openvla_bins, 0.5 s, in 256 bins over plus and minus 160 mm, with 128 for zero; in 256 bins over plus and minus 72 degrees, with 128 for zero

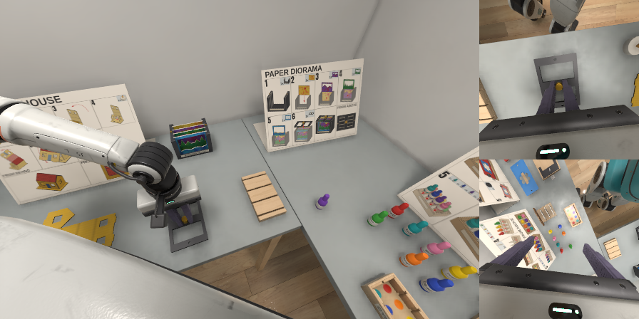R 454 59 122, 0 65 76, -95 -23 20, 128. L -160 175 516, 0 66 75, -94 26 -22, 18. Base. Head 18 49. Camera 526, 0 -65 -76

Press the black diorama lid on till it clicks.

128 128 128 128 128 128 255 127 73 88 128 127 127 1 128 128 128 128 128
